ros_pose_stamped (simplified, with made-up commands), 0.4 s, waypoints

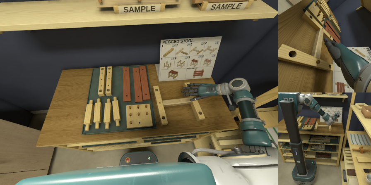R 449 -410 942, 27 1 -96, 20 98 7, 26, tips 59 102 75, 26 139 102, 4 148 108, -18 144 99, -42 119 89. Base. Head -4 59. Camera 120 -11 1583, 51 -3 -86, -7 -100 0
pose: {position: {x: 0.4485, y: -0.4096, z: 0.9417}, orientation: {x: 0.107, y: 0.985, z: 0.019, w: 0.137}}
gripper: {position: 0.0260}
thumb: {thumb_x: 0.0588, thumb_y: 0.1023, thumb_z: 0.0747}
index: {index_x: 0.0255, index_y: 0.1392, index_z: 0.1020}
middle: {middle_x: 0.0043, middle_y: 0.1475, middle_z: 0.1078}
ring: {ring_x: -0.0180, ring_y: 0.1438, ring_z: 0.0993}
little: {little_x: -0.0420, little_y: 0.1193, little_z: 0.0885}
base: {forward: 0.0000, left: 0.0000, turn_left: 0.000}
head: {pan: -0.071, tilt: 1.029}

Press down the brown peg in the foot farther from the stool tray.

pose: {position: {x: 0.4485, y: -0.4097, z: 0.9416}, orientation: {x: 0.107, y: 0.985, z: 0.019, w: 0.137}}
gripper: {position: 0.0000}
thumb: {thumb_x: 0.0267, thumb_y: 0.0502, thumb_z: 0.0845}
index: {index_x: 0.0170, index_y: 0.0491, index_z: 0.1250}
middle: {middle_x: 0.0056, middle_y: 0.0437, middle_z: 0.0769}
ring: {ring_x: -0.0098, ring_y: 0.0399, ring_z: 0.0736}
little: {little_x: -0.0237, little_y: 0.0384, little_z: 0.0728}
